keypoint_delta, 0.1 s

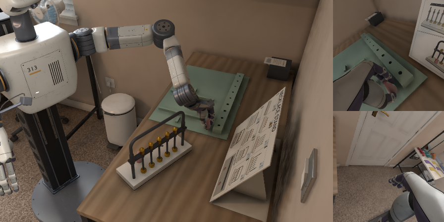R -436 655 547, 0 100 0, 39 0 -92, 96, tips 15 -12 123, 21 106 124, 4 106 125, -13 107 122, -28 104 102. L 174 856 985, 16 98 -13, -61 -1 -79, 18, tips 15 -30 125, 24 -63 126, 6 -64 126, -10 -41 61, -22 -40 55. Base. Camera 897, 0 62 78, 100 1 0

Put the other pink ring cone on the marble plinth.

R500500500 L499484500509501511491501487t501493498i499503500m500503499r500500500l500500500 B500500500
